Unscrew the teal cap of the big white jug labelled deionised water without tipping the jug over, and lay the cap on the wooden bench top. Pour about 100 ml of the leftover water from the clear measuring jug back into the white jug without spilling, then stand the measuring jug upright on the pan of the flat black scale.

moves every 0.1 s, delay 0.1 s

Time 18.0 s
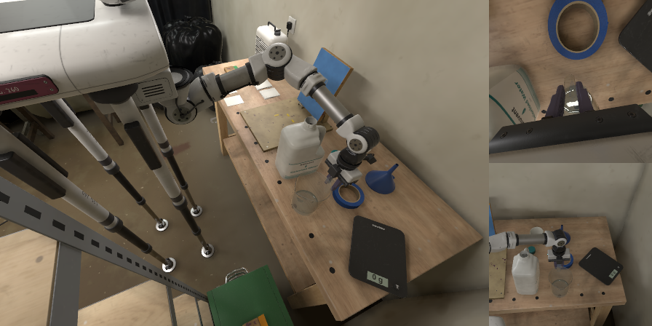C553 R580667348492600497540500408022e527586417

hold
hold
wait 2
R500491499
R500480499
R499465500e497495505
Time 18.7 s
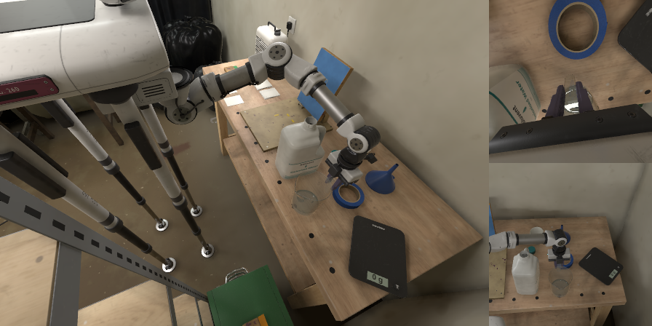C553 R581665348493600497540500408022e527586417

R499458501e498500508
R500472501
R500490500
hold
hold
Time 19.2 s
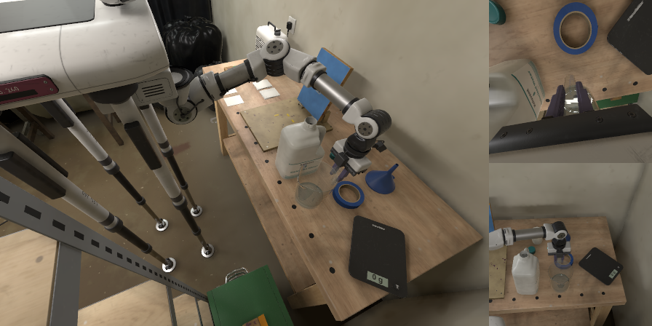C553 R580652348493600497540500408022e526584419

R502489499499504501500
R504478497499509502500
R506474495500513501500
R507477493500516500500
R507480493499517500500
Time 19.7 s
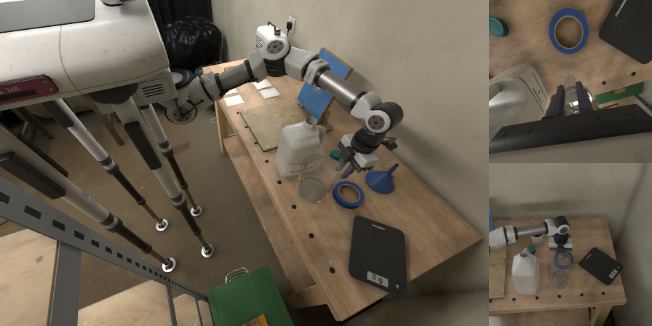C553 R582644347492600498525500403022e526582416

R506481493499517499500
R505481493500517497500
R503481492500517495500
R501481492500517494500e497496500
R500480493499516493500e499500504
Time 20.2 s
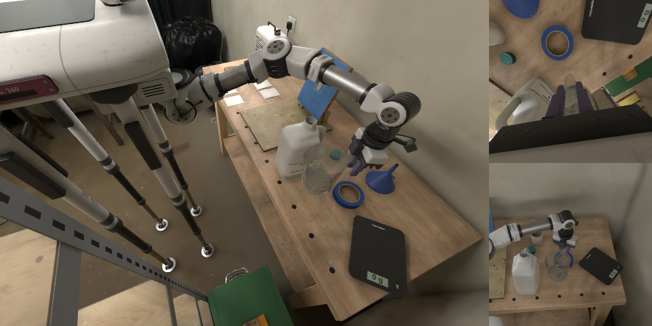C553 R585634343498600500493500400022e526580411

R498481493498515493500e498499508
R497481494498515492500e498500510
R496480494497516492500e499502511
R496480495497516493500e498502512
R495480495496515493500e498503513
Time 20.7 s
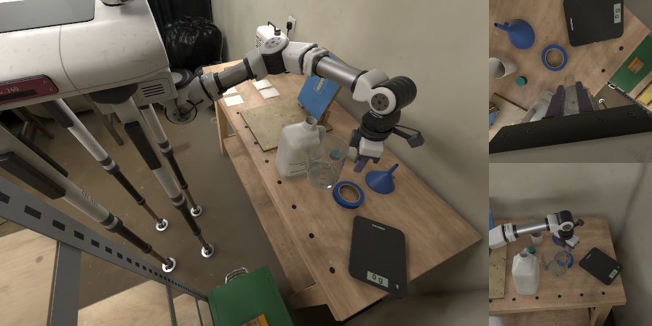C553 R584623339513599495463500407022e525580415

R494480496495515492500e499508516
R493480497495515492500e497506517
R493480498495514492500e495502518
R492480499494514492500
R492479500493515493500
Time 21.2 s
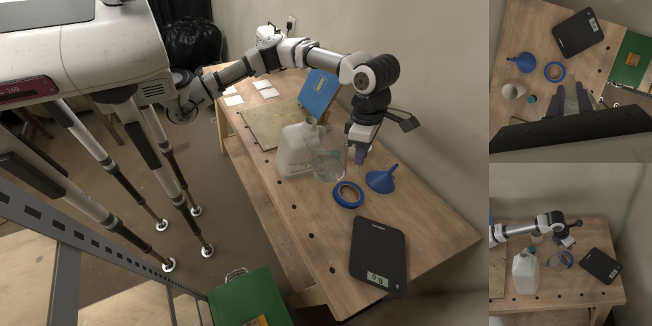C553 R581613337525595480438500421022e524582424

R492479502493515493500
R493479503492514493500
R492480504492514494500
R492479505491514494500
R493478507490514494500
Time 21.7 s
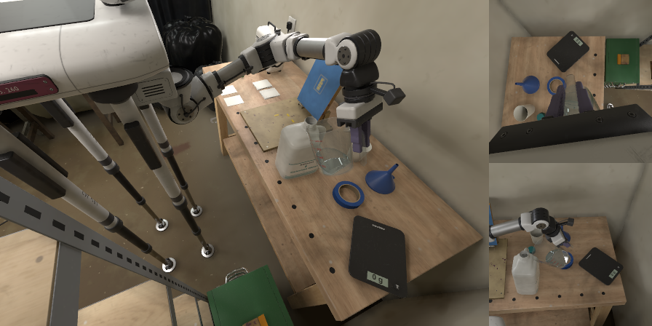C553 R577602338530586459419500441022e520586435

R494479510490513494500
R495480512490511494500
R495482512490510495500
R496486513491506496500
R497490513492502497500
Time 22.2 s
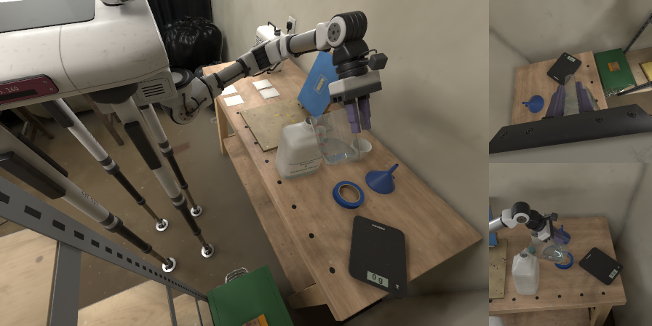C553 R575592343527573437408500460022e517595446

R498494509495500498500
hold
R500499500
hold
R499498501499500499500
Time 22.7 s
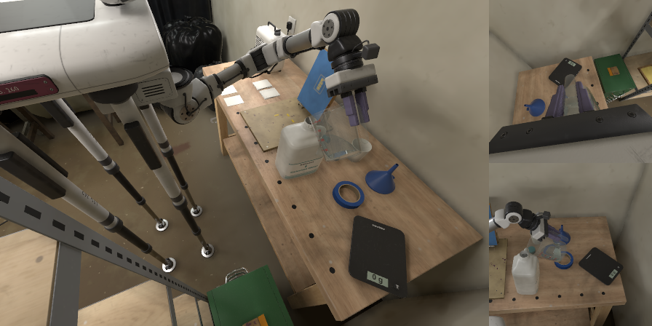C553 R574590346529568433408499460022e515599450

R498495506494500497500
R496492512489500495500
R495491516486500494500
R494491516486500494500
R495492513488500495500
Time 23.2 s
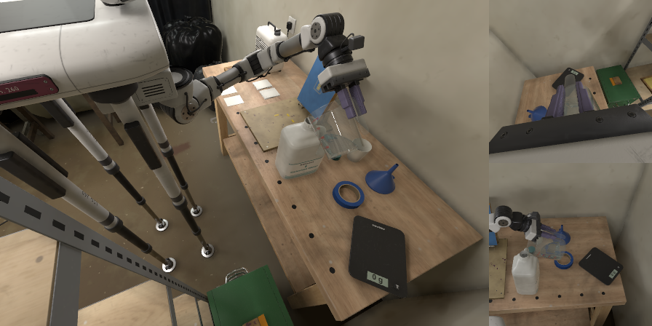C553 R572587351534553422408500460022e511608456

R496492510491500496500
R496493508493500497500
R496494508494500497500
R497493508494500497500
R496493508494501498500
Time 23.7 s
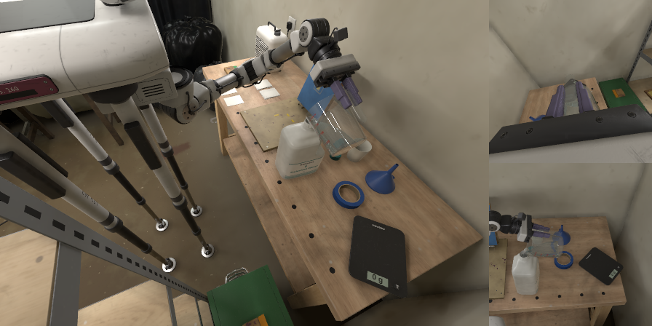C553 R570584356537538415408501460022e506619461

R497495507494501498500
R498496505496500498500
R499497503498500499500
R499498501
R499499501498500499500
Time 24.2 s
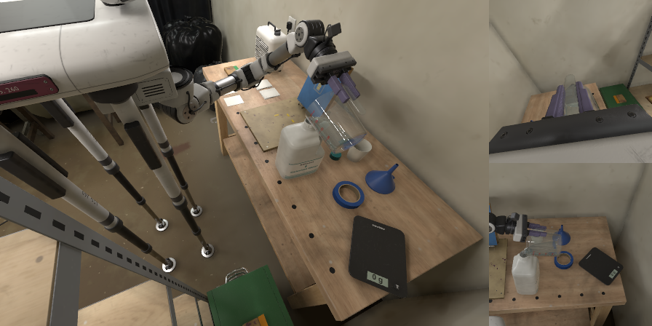C553 R569582359538531413408500460022e504624463

R499499502
hold
R499498501499500500500
R499498501
R499499502498500499500
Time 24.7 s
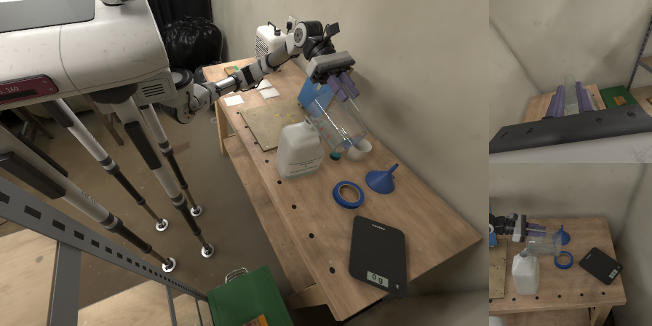C553 R569581359538529412408500460022e504626463

R499499502
R499498502
R499498501499500500500
R500499501
R500499502499500499500
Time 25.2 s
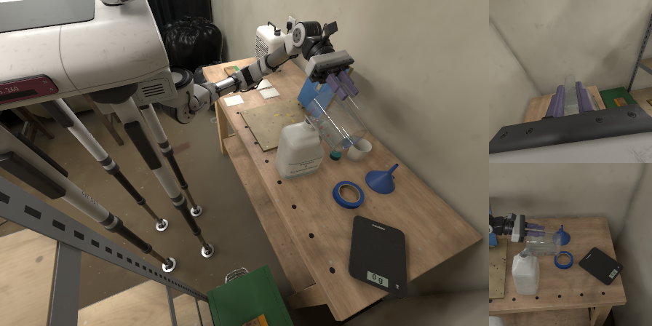C553 R568581360538526411408500460022e503627463

R499499502499500499500
R499499501498500500500
R499499501
hold
R500499500500500499500
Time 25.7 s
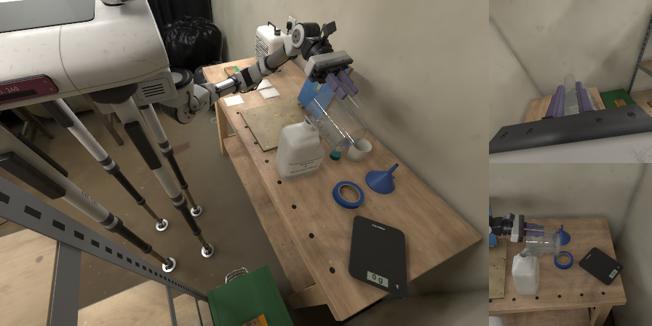C553 R568580361538524411408500460022e503629463

hold
hold
hold
hold
hold
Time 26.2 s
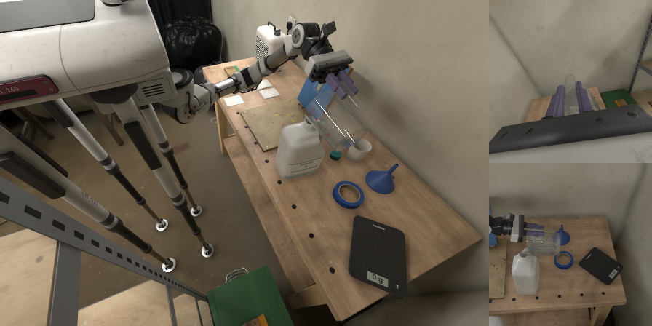C553 R568580361538524411408500460022e503629463

hold
hold
hold
hold
R500500499501500501500
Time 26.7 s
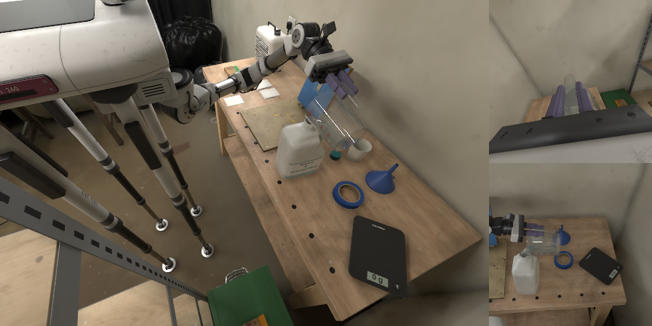C553 R568580361538524411408500460022e503629463

R503505492506500503500
R506511484512500505500
R508514480515500506500
R508513481515500506500
R507511483515500506500
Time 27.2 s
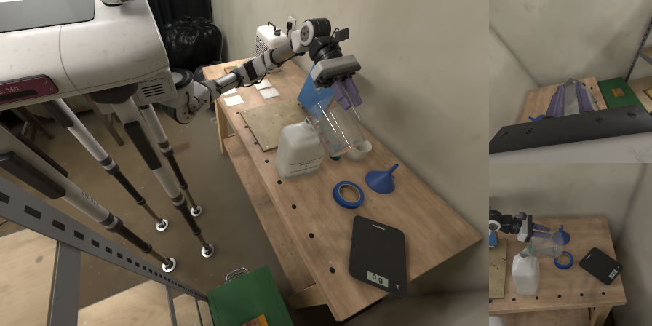C553 R571585354535543417408500461022e507619461

R506510484516500507500
R506509484516499507500
R505509486514499506500
R503505493508500503500
R501501498503500501500
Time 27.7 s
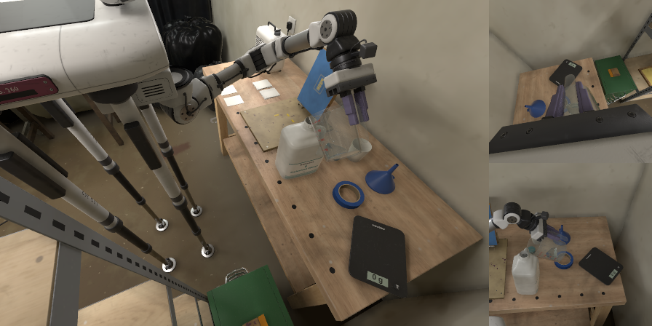C553 R574590347529568432408500460022e514600452

hold
hold
hold
hold
hold
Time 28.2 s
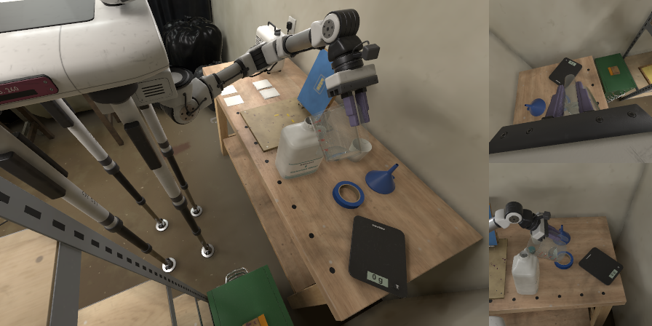C553 R574591346529568433408500460022e515598450

hold
hold
hold
hold
hold
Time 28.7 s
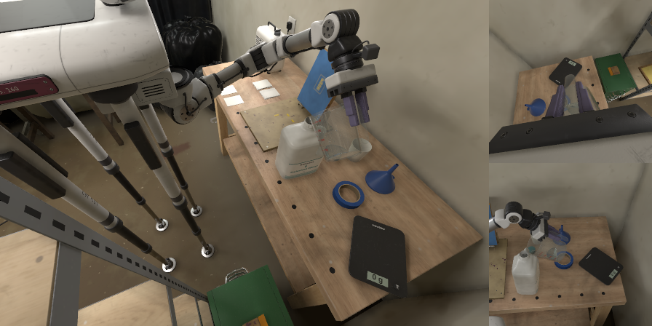C553 R574591347529568433408500460022e515599450

hold
hold
hold
R504504490505503502500
R508508479510507504500
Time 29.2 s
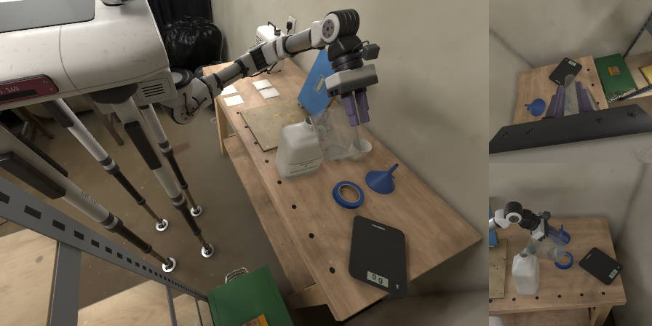C553 R574591346529569433408500460022e515599450

R510513473512510504500
R509515473512513503500
R507516474512514502500
R505518475511514502500
R504519476511514501500
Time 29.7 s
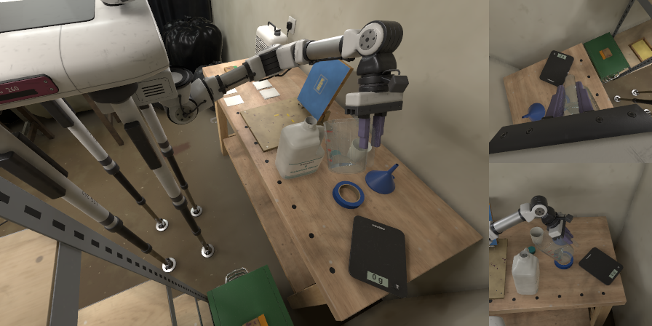C553 R579599332510584446402500482022e524592431

R503518478512514501500
R501518479512514500500
R500518480511514499500
R500518482511515498500
R499518484511515498500
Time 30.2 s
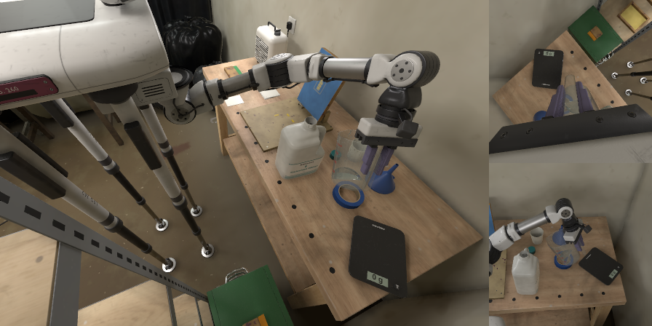C553 R580609321497593464400500509022e530589410

R498518485510515498500
R498518486510515497500
R497517488510515496500
R497517489510516496500
R497517491509516496500
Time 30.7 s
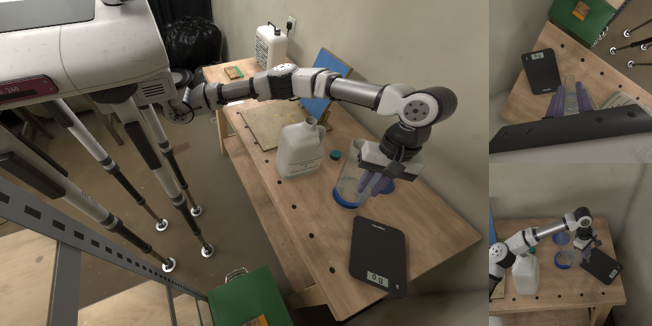C553 R579619313494599484407500538022e531589393

R497516492508516495500
R497516494507516495500
R497516494507516495500
R497515495507516495500
R498515496506517495500
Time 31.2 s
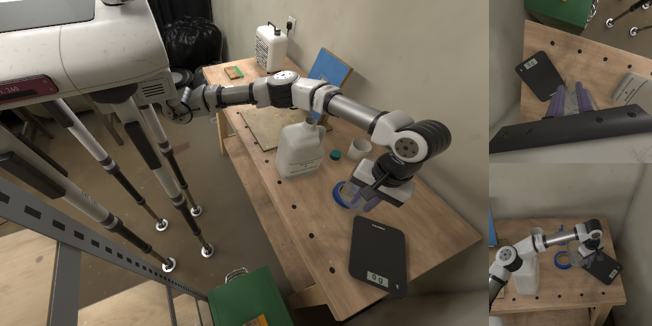C553 R577628309500600499424500565022e530590385

R500514497504517495500
R501513497504517495500
R502512497502518496500
R503510496501518498500
R505510498500518499500
